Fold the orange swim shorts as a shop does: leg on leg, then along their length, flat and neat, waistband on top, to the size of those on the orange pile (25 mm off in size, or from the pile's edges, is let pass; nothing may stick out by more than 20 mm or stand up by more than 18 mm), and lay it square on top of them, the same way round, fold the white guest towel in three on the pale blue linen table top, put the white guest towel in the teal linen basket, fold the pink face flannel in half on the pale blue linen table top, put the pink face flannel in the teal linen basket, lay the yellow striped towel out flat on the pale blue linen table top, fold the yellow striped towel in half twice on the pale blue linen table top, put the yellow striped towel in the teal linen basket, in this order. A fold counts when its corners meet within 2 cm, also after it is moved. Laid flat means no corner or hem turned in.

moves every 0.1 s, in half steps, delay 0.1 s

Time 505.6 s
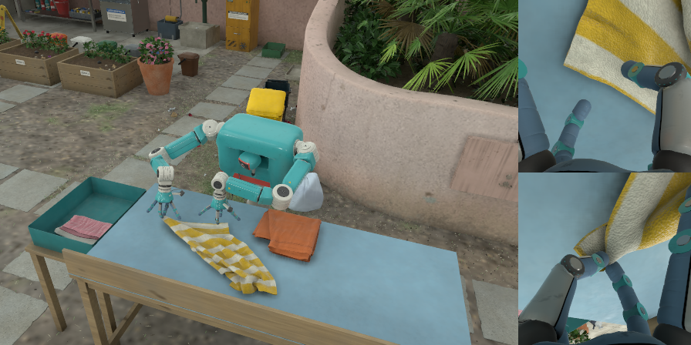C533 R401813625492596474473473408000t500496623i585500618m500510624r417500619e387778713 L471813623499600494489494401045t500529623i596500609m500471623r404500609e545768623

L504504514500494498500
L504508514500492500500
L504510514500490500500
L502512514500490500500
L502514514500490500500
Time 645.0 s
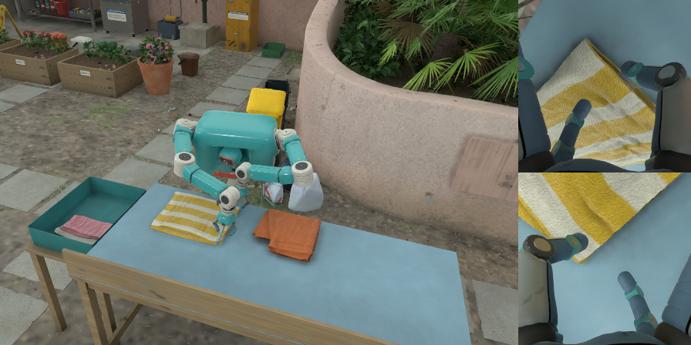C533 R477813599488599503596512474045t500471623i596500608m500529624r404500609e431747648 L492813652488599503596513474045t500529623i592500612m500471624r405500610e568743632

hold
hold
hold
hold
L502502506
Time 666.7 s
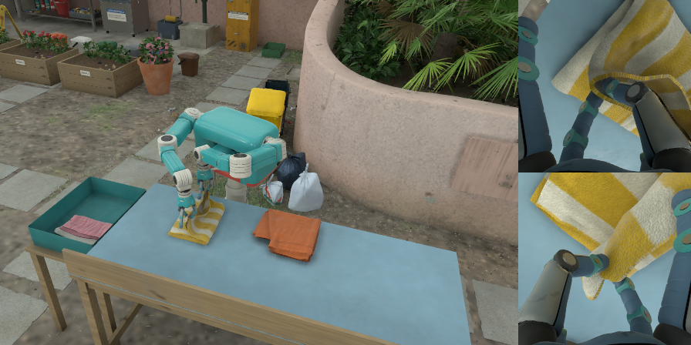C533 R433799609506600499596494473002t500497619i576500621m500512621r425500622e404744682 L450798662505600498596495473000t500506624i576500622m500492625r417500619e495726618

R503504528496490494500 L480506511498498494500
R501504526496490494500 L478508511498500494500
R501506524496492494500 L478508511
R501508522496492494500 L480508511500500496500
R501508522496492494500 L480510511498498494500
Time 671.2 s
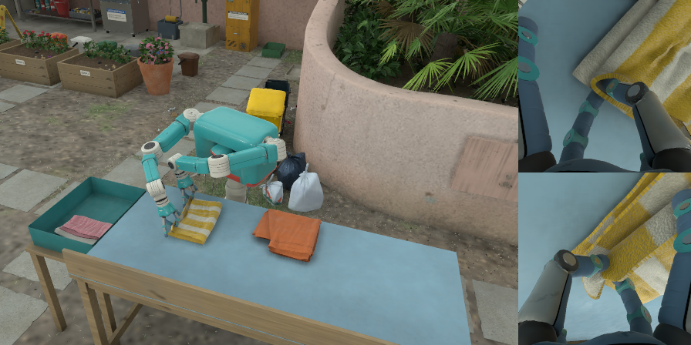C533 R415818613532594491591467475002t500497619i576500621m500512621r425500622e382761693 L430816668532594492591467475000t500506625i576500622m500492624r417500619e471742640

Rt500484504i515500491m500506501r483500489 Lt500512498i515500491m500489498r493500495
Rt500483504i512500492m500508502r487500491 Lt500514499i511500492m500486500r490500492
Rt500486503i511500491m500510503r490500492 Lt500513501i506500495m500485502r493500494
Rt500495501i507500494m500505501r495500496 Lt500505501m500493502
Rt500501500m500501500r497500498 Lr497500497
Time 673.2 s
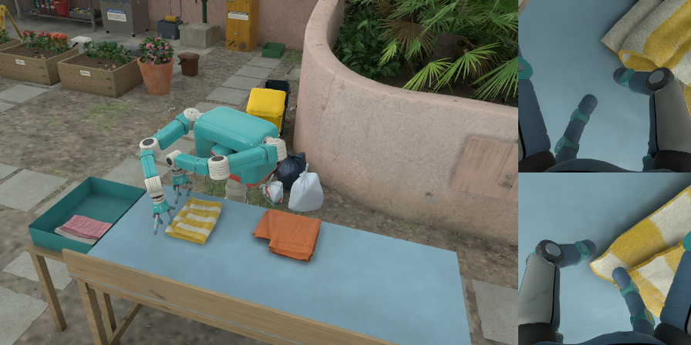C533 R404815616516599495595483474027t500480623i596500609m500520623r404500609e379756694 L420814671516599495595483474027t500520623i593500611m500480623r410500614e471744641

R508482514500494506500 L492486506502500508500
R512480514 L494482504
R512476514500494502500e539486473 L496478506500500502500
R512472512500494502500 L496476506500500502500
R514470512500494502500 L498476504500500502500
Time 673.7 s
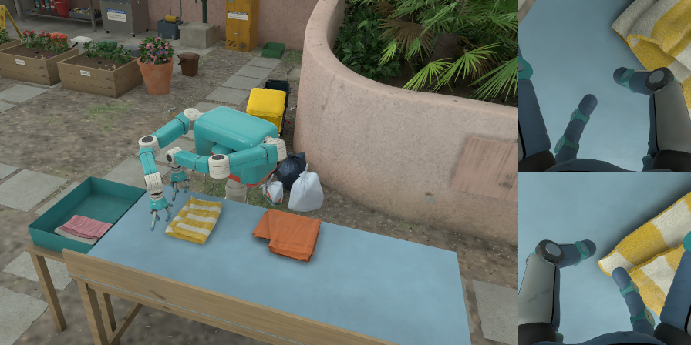C533 R401811616511599496596489474027t500480623i596500609m500520623r404500609e379752694 L417809672510599497596489474027t500520623i593500611m500480623r410500614e471742640

R516472513500494502500 L500476504500500502500
R516478513 L500478504
R516482513 L500484504
L498492504
L500498504500500502500
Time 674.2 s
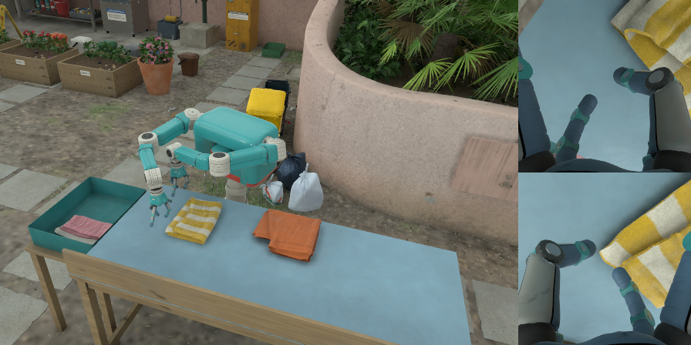C533 R401804616509600497596491474027t500480623i596500609m500520623r404500609e378748694 L417803672509600497596491474027t500520623i593500611m500480623r410500614e472739639

hold
L500502504500500500500
hold
hold
R520500511t500497500m500503500
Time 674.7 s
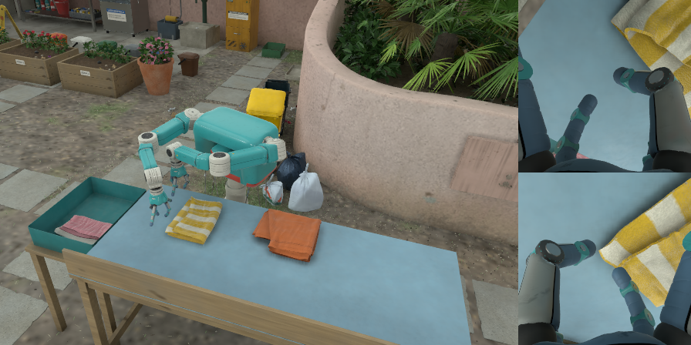C533 R401804616509600497596491474027t500480623i596500609m500520623r404500609e378747694 L417802672508600497596491474027t500520623i593500611m500480623r410500614e472738639

R524502509
R528506509t500498500
R532508509
R534508509
R534508507
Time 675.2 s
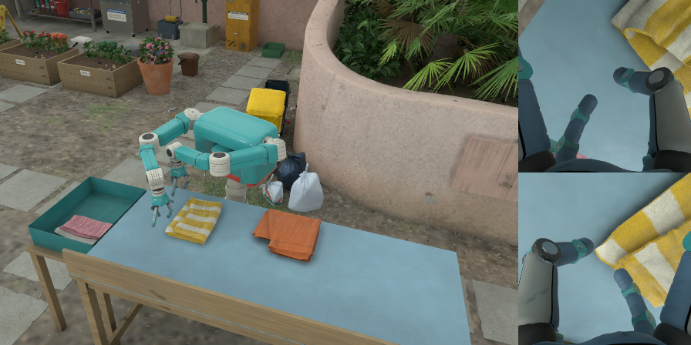C533 R404806616509600497596491474032t500477623i596500609m500523623r404500609e380748693 L417802672508600497596491474027t500520623i593500611m500480623r410500614e472739639

R534510507
R534508509498494498500
R534508509
R534508509
R534508509
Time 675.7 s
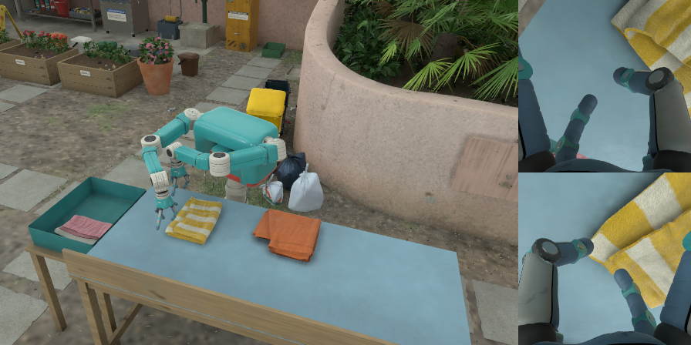C533 R409808614509599496596490474033t500477623i596500609m500523623r404500609e383750691 L417802672508600497596491474027t500520623i593500611m500480623r410500614e472739639

R534508509500492498500
R534508509
R534506511
R532504511
R530504511
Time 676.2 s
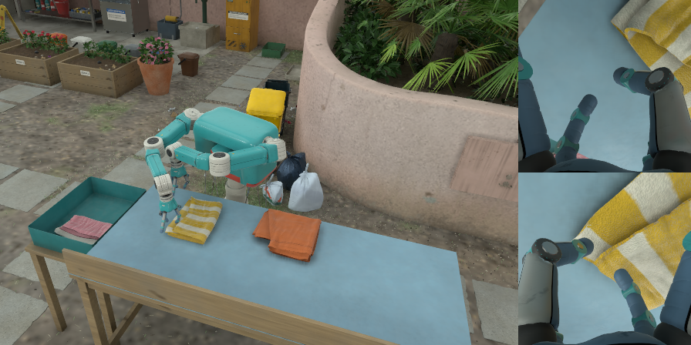C533 R413811613510599497596490474033t500477623i596500609m500523623r404500609e386752689 L417802672508600497596491474027t500520623i593500611m500480623r410500614e472739639

hold
hold
hold
R520500515
R522504515
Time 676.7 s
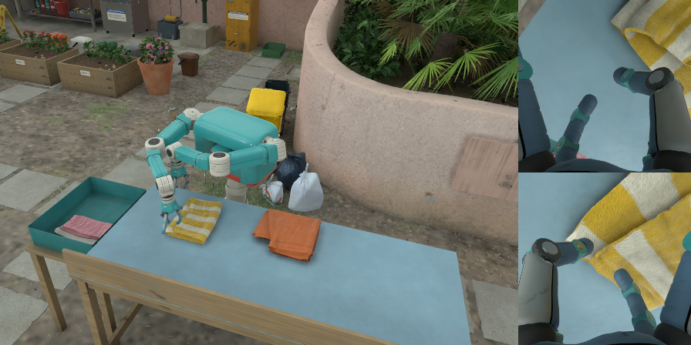C533 R414812613510599497596490474033t500477623i596500609m500523623r404500609e388752688 L417802672508600497596491474027t500520623i593500611m500480623r410500614e472739639

R522508515
R522510515498492502500
R522510515
R524510513500492502500
R522510513
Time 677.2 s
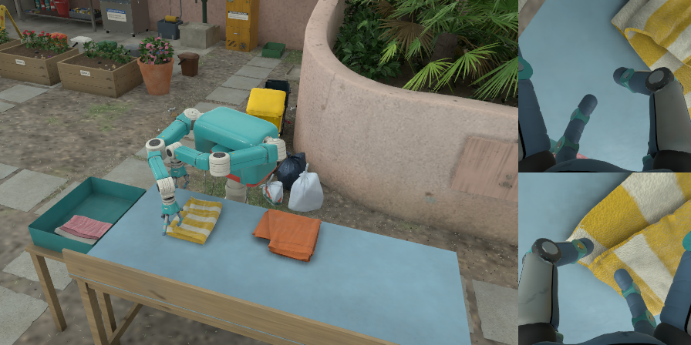C533 R415815613509600497596491474033t500477623i596500609m500523623r404500609e389753688 L417802672508600497596491474027t500520623i593500611m500480623r410500614e472739639

R524508515
R524508515498492500500
R524504515
R524500515500492500500
hold
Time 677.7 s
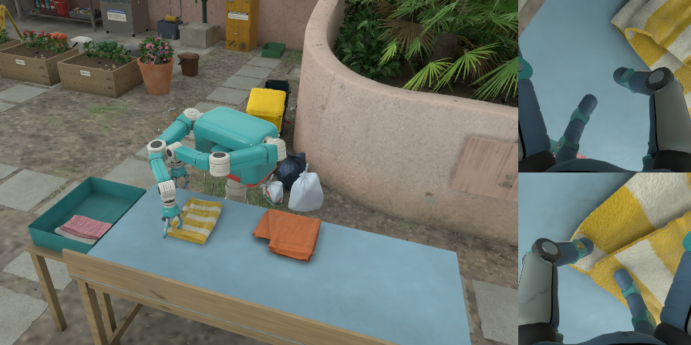C533 R415818612507600497596492474033t500477623i596500609m500523623r404500609e391755687 L417802672508600497596491474027t500520623i593500611m500480623r410500614e472739639

hold
R527498517t500505500m500496500
R531500517498490496500
R532498515t500505500m500495500
R532496515496492494500t500505500m500495500
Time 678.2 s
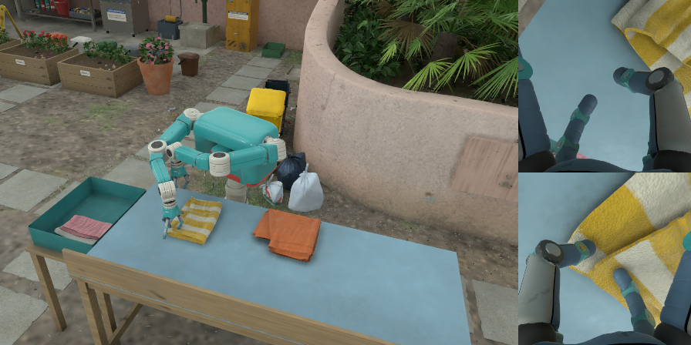C533 R416819612508600498596492474027t500481623i596500609m500521623r404500609e391755687 L417802672508600497596491474027t500520623i593500611m500480623r410500614e472739639

R533494517496492494500t500504500m500495500
R531496517498492494500t500504498m500494498
Rt500513493i498500502m500482490r502500502
Rt500519489i495500504m500475484r505500504
Rt500513493i493500505m500482489r507500505
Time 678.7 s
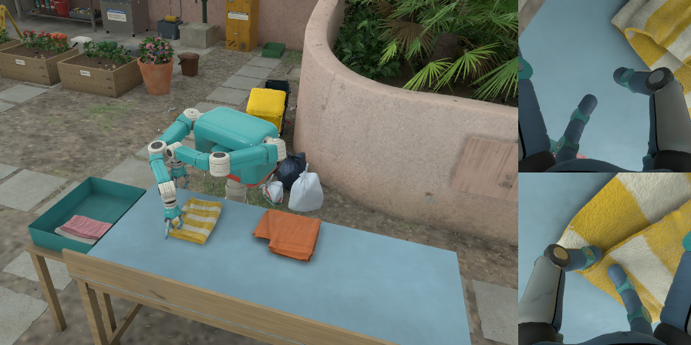C533 R417819611511599497596489474008t500489621i596500609m500510620r404500609e391756687 L417802672508600497596491474027t500520623i593500611m500480623r410500614e472739639

Rt500507496i495500504m500489494r505500504
Rt500505498i495500504m500492496r505500504
Rt500503499i494500504m500495498r506500504
R525492517t500502500i495500503m500497499r505500503
R528482515t500496501i500500499m500503501r500500499 L504502504
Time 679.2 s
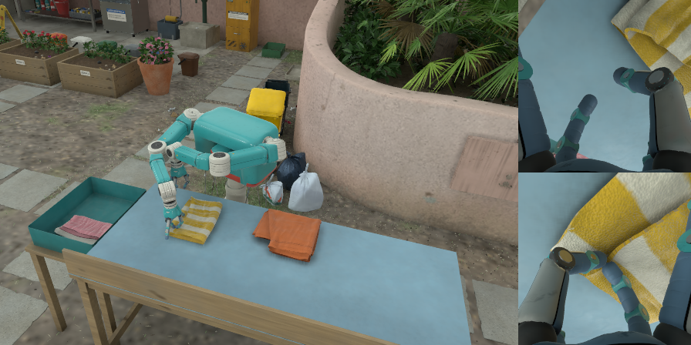C533 R417819611511599497596489474000t500493620i587500616m500506619r413500616e391756687 L417802672508600497596491474027t500520623i593500611m500480623r410500614e472739639

R532474515498490500500t500485502i508500495m500515503r492500494 L508502502
R533478517t500479502i511500492m500523503r490500493 L514500500
Rt500482502i509500493m500520503 L518500499500500502500
R525494517500492500500r495500496 L518502499
R524496515m500506501 L520502499
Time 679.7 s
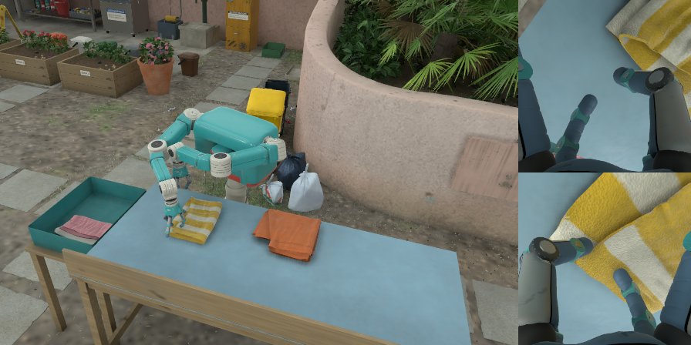C533 R419816611510599496596489474038t500474623i594500610m500525622r406500611e391754687 L419802671508600497596492474027t500520623i593500611m500480623r410500614e474738636

R527496517498492500500 L522500499502500500500e523504469
L520500499502500502500
L520500499
R525496517500492500500 L520502499
L520500497
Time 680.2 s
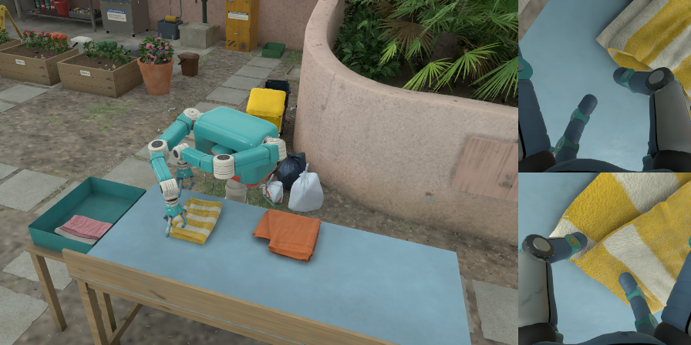C533 R419816611509599497596490474047t500470623i596500608m500530623r404500609e392754687 L425802670506600498596494474027t500520623i593500611m500480623r410500614e477737632

R525496517 L520500499500500502500
L520502499
R525496517498490500500 L520502499
R525500517 L520502499500500500500
R525504517 L520500499500500502500
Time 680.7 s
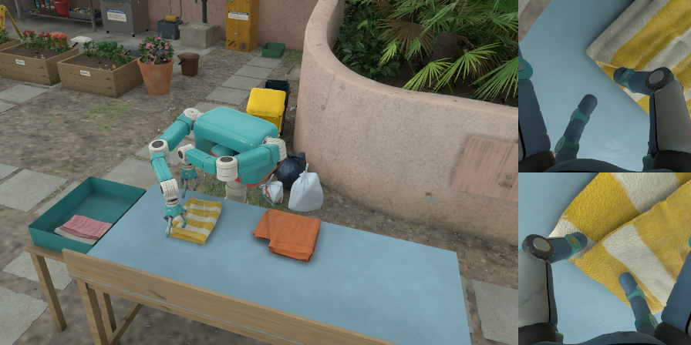C533 R419816611509600497596491474047t500470623i596500608m500530623r404500609e393754686 L430802669505600499596495474027t500520623i593500611m500480623r410500614e481737627

R523506517 L520500499
R523504517 L518500499
R525504517498492500500 L514502502
R525504517 L510502502500500500500
R523502517500492500500
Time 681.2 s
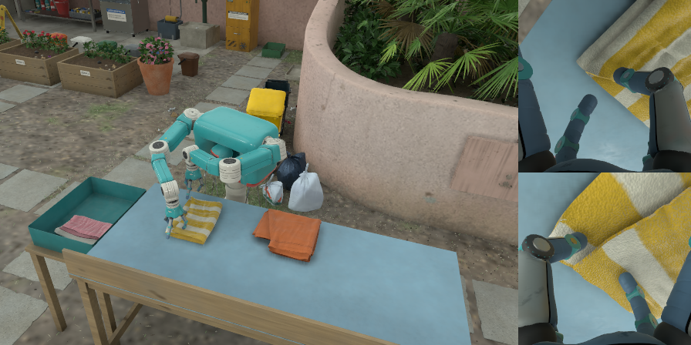C533 R420818611508600497596491474047t500470623i596500608m500530623r404500609e393755686 L436802668504600499596496474027t500520623i593500611m500480623r410500614e485737624

R523498517
R525494517
hold
hold
hold
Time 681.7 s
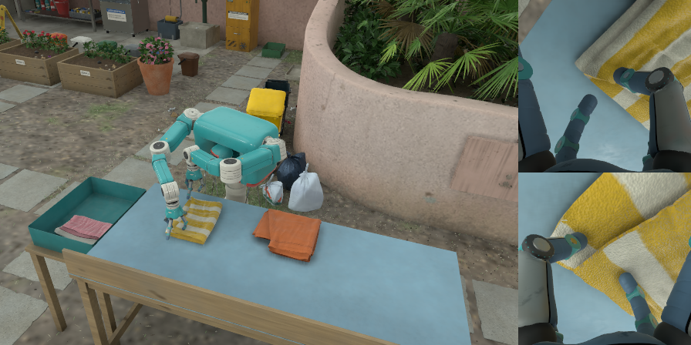C533 R419819611508600498596492474048t500470623i596500608m500531623r404500609e394756686 L436802667504600499596496474027t500520623i593500611m500480623r410500614e485737623

R529494517t500506500m500494500
R531494517498490496500
R533496517t500506500m500494500
R533496517498492496500t500506500m500494500
R532494515496492496500t500506500m500494500
